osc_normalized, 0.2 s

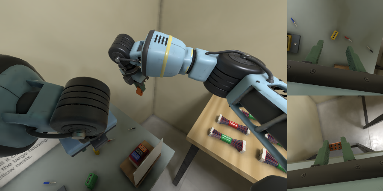R 646 -141 159, 30 -35 -89, -85 -53 -8, 27. L 447 66 123, 37 21 -91, 50 -87 0, 55. Base. Camera 230 -27 420, 77 -24 -59, -30 -95 0

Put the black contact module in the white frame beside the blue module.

[0.000, 0.000, 0.000, 0.000, 0.000, 0.000, 0.59, 0.000, 0.000, 0.000, 0.000, 0.000, 0.000, 0.01, 0.102, -0.175, 0.001]
